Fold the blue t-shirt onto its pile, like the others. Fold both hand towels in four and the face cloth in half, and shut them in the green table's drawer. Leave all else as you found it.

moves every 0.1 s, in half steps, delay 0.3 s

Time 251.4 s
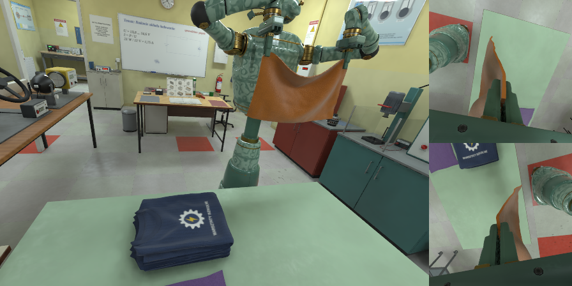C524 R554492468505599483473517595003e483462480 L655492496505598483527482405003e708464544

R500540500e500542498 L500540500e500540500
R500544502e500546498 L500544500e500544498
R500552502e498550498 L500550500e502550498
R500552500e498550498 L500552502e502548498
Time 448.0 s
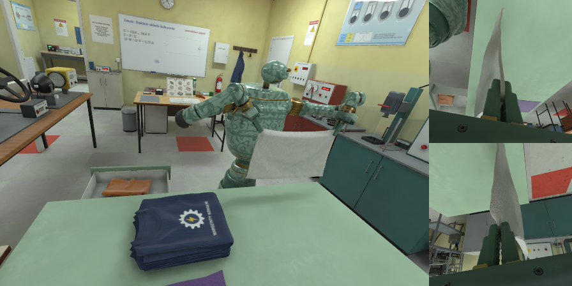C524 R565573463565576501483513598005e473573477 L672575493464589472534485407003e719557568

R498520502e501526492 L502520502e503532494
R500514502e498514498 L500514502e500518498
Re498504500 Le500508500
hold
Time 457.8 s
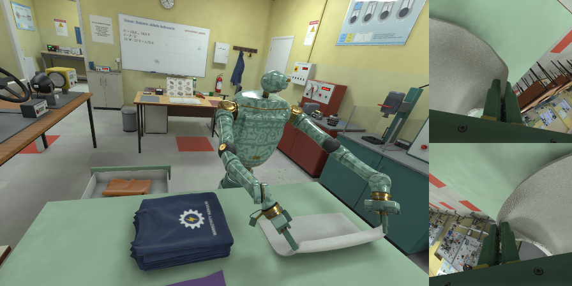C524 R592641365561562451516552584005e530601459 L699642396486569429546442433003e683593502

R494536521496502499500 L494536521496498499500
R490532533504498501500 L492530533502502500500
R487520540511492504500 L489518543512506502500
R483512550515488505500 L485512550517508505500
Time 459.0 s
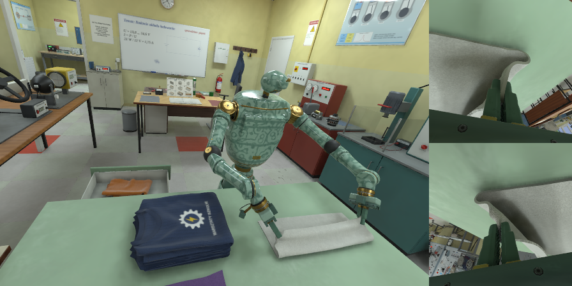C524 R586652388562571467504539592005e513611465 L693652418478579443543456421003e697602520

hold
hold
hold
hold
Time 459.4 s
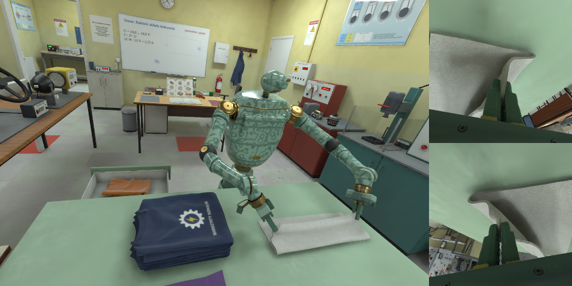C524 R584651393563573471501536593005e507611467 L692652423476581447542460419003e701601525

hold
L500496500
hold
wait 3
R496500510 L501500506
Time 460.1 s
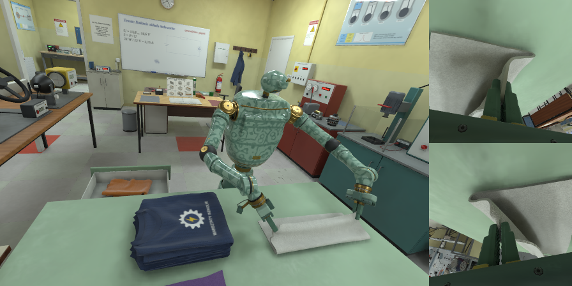C524 R584651393563573472501536593005e507611467 L692652423476581447542460419003e701601524

R495502519 L500500512
R493506531 L499502520
R490508535 L498504526
R488512536 L498508526
R490516535 L498512526
R490520533 L498514524
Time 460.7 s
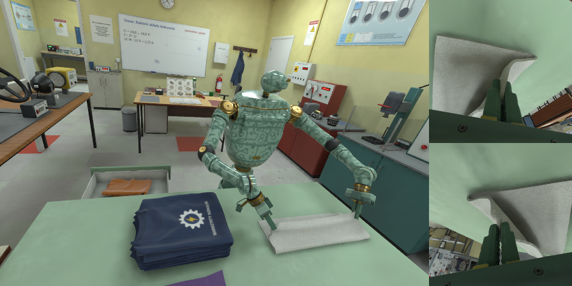C524 R584652397563573472501536593005e504613469 L691652425476581447542460419003e702602527

R491520529 L498516526
R492522525 L496520524
R492526523 L496524524
R493526519 L497524518
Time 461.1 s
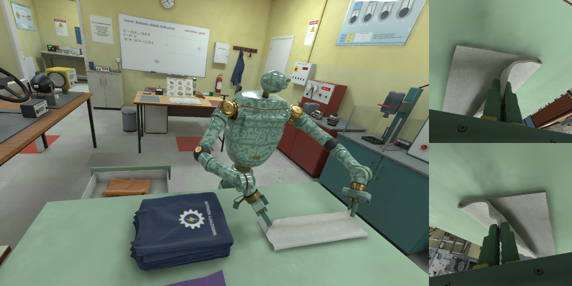C524 R582656404563573472501536593005e499616473 L691655431476581447542460419003e704603532

R496518513 L498520514
R497510508 L499510508
hold
hold
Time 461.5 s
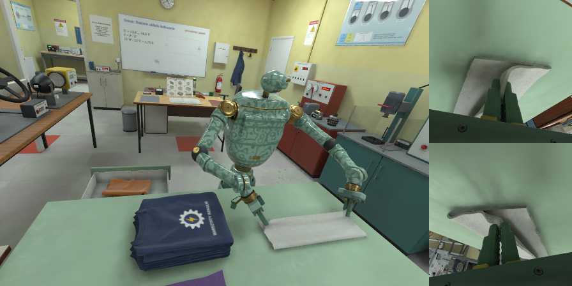C524 R580661409563572472501536593005e496618476 L690660435475581447542460419003e705605536

hold
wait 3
R498500500502500500504 L500498500500500500506
R498498500502500500512 L500498500500500500514
R500496500 L500496502
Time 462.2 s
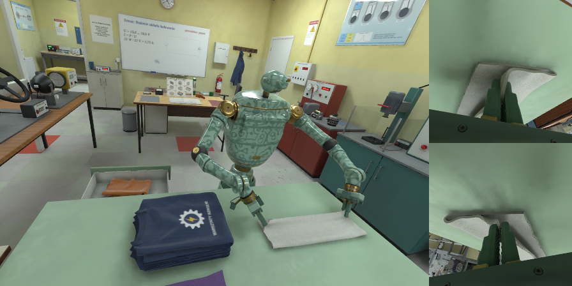C524 R580662410563572472500536593005e496619477 L690661436475581447542460419003e705606537

L500496502
hold
hold
hold
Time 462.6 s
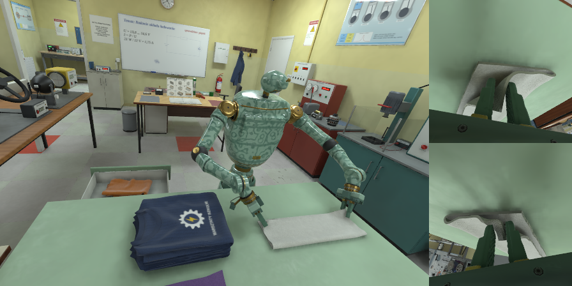C524 R580662409563573472500535594017e496619477 L690661436475581447542460419017e705605537

hold
R498498510498502500500 L496498510498500498500
R495496519496504499500 L495498519496498497500
R491496531494504499500 L493498531494498499500
R489496539494504499500 L489496539494498499500
R489498543494504499500 L489496541494498499500
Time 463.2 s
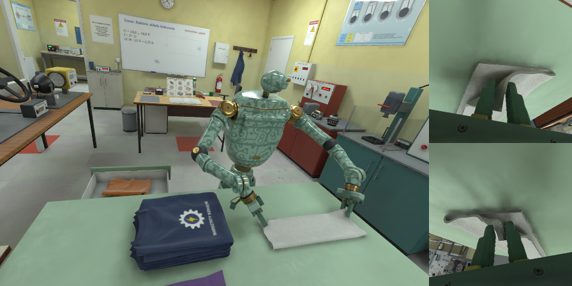C524 R580662410563573472501535594017e496619477 L689661436476581447542460419017e705605537

R489496543 L487494542496498499500
R487490540500500500500 L487488540500500500500
R490480537504496501500 L490478537504502501500
R491468529508494501500 L493470529508504503500
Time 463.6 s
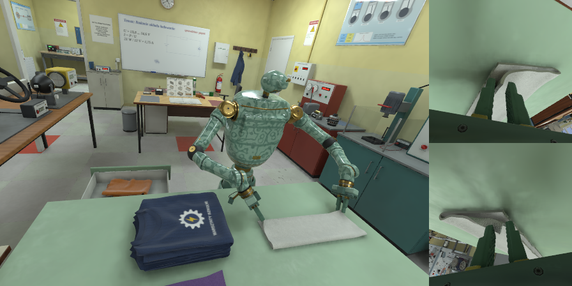C524 R578661417562571467504539592017e490621483 L688660444478579443543456421017e708605546

R494462521510492502500 L494462521510506504500
R498458512510492502500 L496458511510506504500
R499458506508494501500 L497458506510504504500
R500456502508494501500 L498458502510504502500
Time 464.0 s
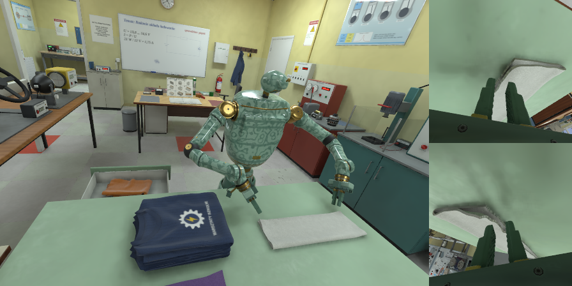C524 R576657425562572469502537593017e484619485 L685656451477580445543458420017e711602552

R502456500508492501500 L498456500510506502500
R502462498508494503500 L500462498508504503500
R500472498506496503500 L500472498506502503500
R500484500 L500484500
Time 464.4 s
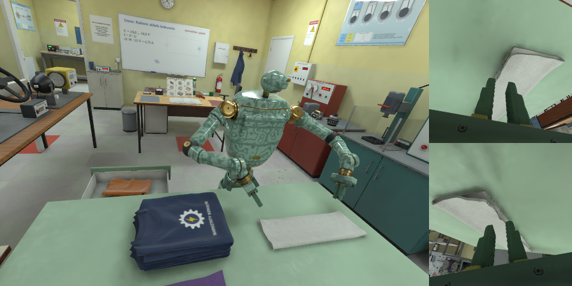C524 R575648427563574477498531595017e483614482 L685648453474583452541464416017e713597551

hold
R500498502
hold
hold
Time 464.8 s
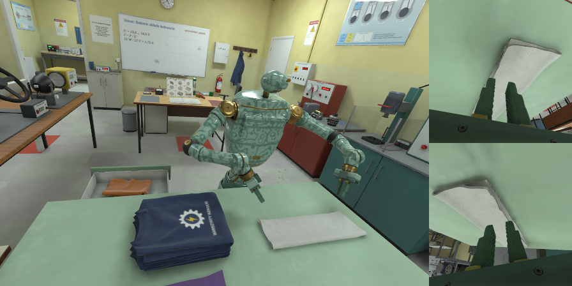C524 R576642426562576482494528596017e484611478 L685642453471585456539468414017e714595549

hold
R498492502 L501498496501506496503
R497486504502502500504 L501498492499512492506
R495476507502504502500 L504498489498520486500
R494470511501506504500 L504500487497526481504
R494468511501506504500 L503498484497528479500
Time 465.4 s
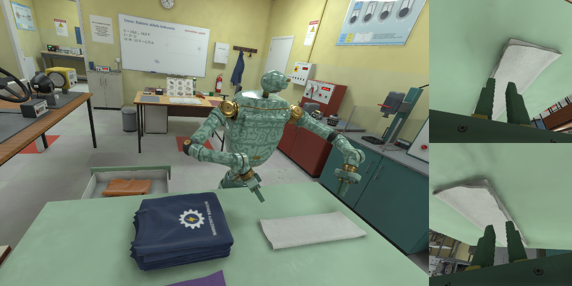C524 R575642427562576482494528596017e484611478 L685642452471585456538468413020e713595548

R496468511504504503504 L505498485497528479504
R494470513503504505500 L505498485497528479500
R492470513503506505500 L505500485497528481504
R493472515501506504500 L505500485497528481500
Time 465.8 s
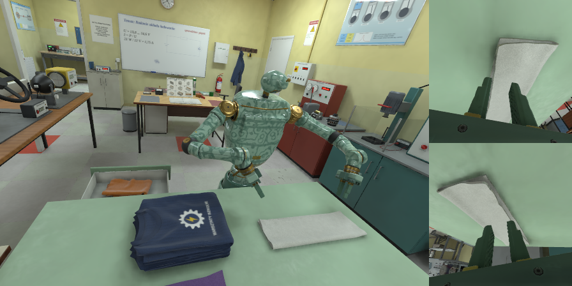C524 R574636429559578480497526597025e482607477 L686641449476588460515463408031e712593542

R493472515502504502505 L505498485497526479504
R493472515504504503500 L507498485497526479500
R491474515503506505500 L505498485497528479504
R493476515503506505500 L505498485497528479500
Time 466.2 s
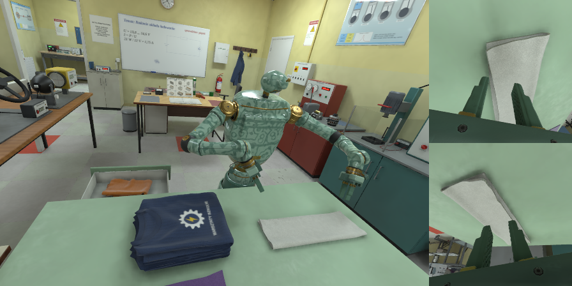C524 R573630431556580480500524597025e481605476 L687642446479590463493460408035e711592538

R493476517503504505503 L507500485497528481500
R493478517504506503500 L505500485497528481500
R493478517502506502500 L505500485499528482500
R491480519504508503500 L504502487499530484500
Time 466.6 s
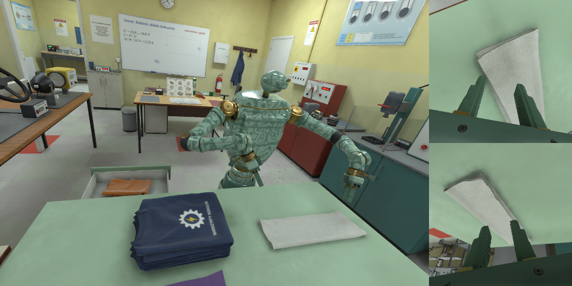C524 R571625434553582479504522597030e480602475 L688641443486592464469462413043e710591533

R491478519504508503500 L504504487500532486500
R491480519504508503500 L504506487500532486500
R490480521504508501500 L505506485500530486500
R492482521504508501500 L504510487500530486500
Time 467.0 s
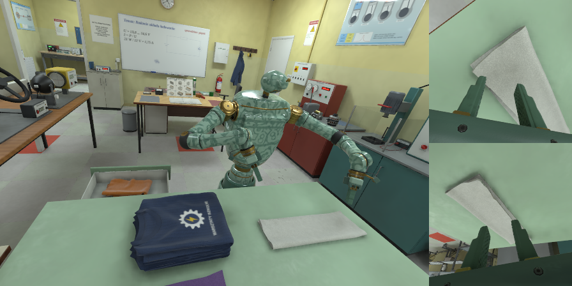C524 R570620437551583478508521598033e479599474 L689642439491593466446466423043e708589529

R492482523504508503500 L504512487500530486500
R490482523504508503500 L504514487500532486500
R490482523504508501500 L506514487500532486500
R490484525504508501500 L504516487500530486500
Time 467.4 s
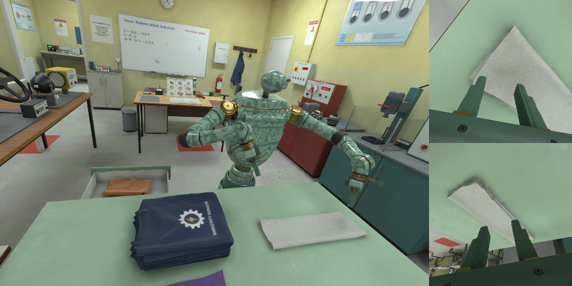C524 R568616441548585477514518597033e478597474 L690644436493595468427473437043e706588525

R490484525504508501500 L504516487498530486500
R490486525506508503500 L504516487498530486500
R490486525504508503500 L506516487500530486500
R492488521504506501500 L504514489500524488500
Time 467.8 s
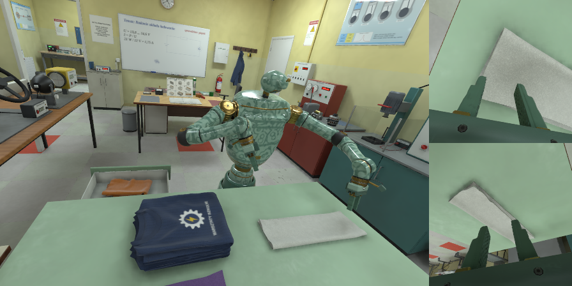C524 R566613446546586476520516597033e477595474 L691647433495595470412482456043e704588521

R493492515504504501500 L501510492500518490500
R496496510 L501504496
hold
L502500502500500500500
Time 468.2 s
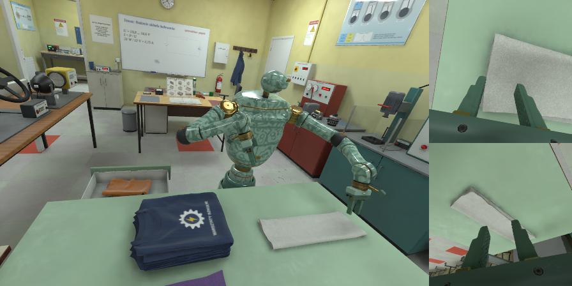C524 R564610451544587476525513596033e476593474 L692651430499596471403491475043e701588517

L500500502
hold
L500498500
L504498503 B500499500
L506498503 B501498500
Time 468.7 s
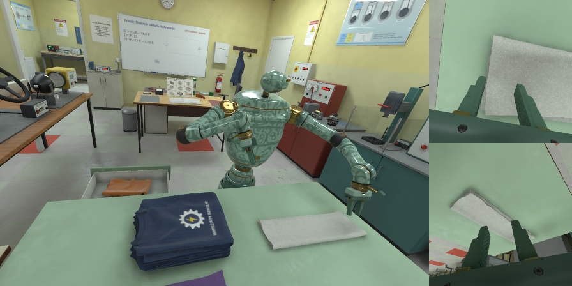C524 R563610452543587477526513596033e475593474 L693652429500596471402494480043e701588517

L505500505 B501496500
L507500505 B501495500
L509498508 B501495500
L511498508 B502494500
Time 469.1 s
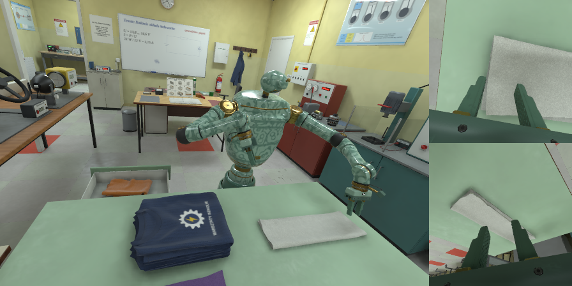C524 R563610452543587477526513596033e475593474 L693651429500596471402494480043e701588517

L513500508 B502493500
L515498509 B502492500
L514498511 B502491499
L516498511 B502490499
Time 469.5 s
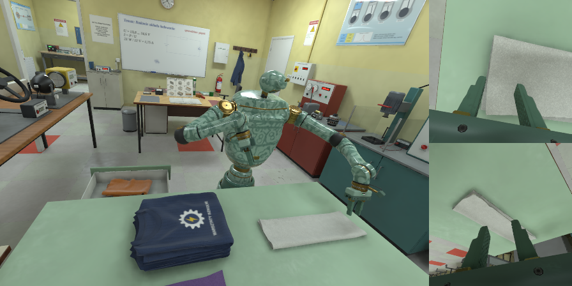C524 R560610450543587477526513596033e472593473 L693652430500596471402493479043e699588517

L518500511 B503489500
L522498514 B503488500
L522498514 B503488500
L522498514 B503487500
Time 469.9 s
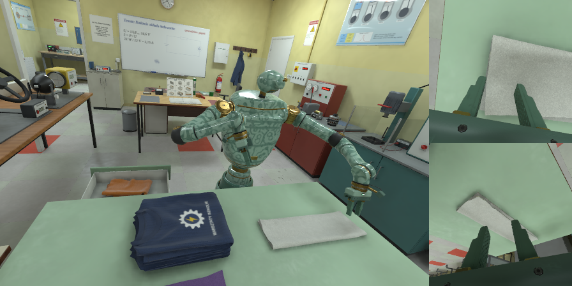C524 R557610449543587477526513596033e470593471 L693652429500596471402493480043e698588517

L524500516 B504486500
L526500517 B504486500
L528500517 B504486500
L528500517 B503485499
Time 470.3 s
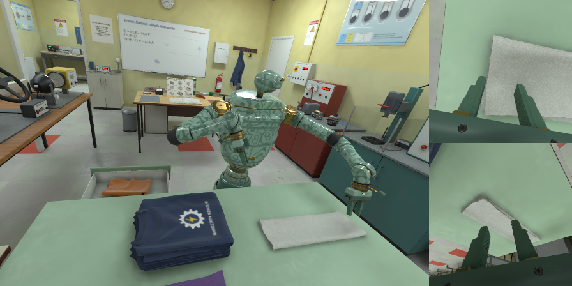C524 R552610446543587477526513596033e465593469 L693652430500596471402493480043e695588517

L528498517 B504484499
L527498519 B504484500
L530500517 B504484500
L531500520 B504483500
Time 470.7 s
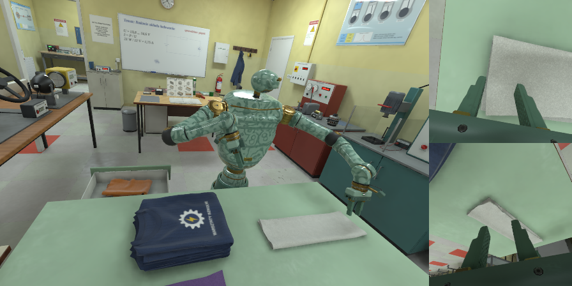C524 R547610443543587477526513596033e459593466 L693652429500596471402493480043e692587517

L529496519 B504483500
L528498517 B504483500
L531498518 B505483499
L531500520 B505483499
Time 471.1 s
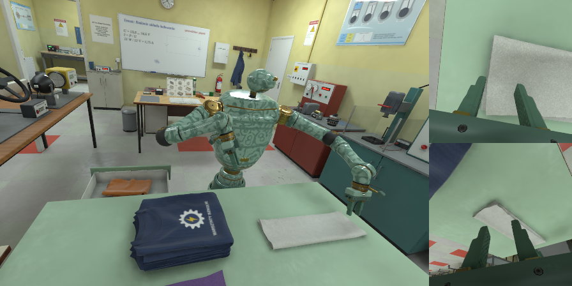C524 R540610439543587477526513596033e453593462 L693652430500596471402493480043e687587517

L531500520 B504483500
L531498520 B504482500
L529498519 B504483500
L527500519 B504483500
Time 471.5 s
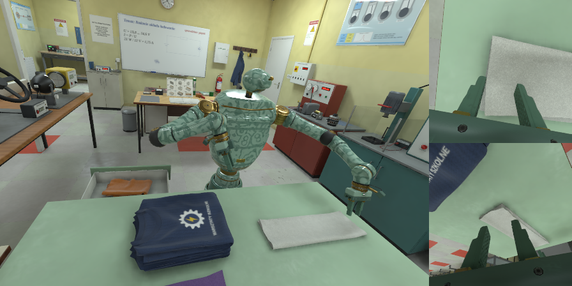C524 R534610435543587477526513596033e447593458 L693652429500596471402493480043e683586516

L531500520 B504483499
L529498519 B504484499
L526498517 B504484500
L530500517 B504484500
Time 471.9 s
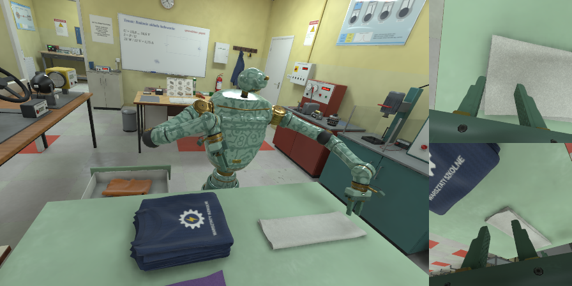C524 R526610431543587477526513596033e438593454 L692652429500596471402494480043e676586515

L528500517 B504485500
L524498516 B504486500
L526498515 B504486500
L524498514 B503487499
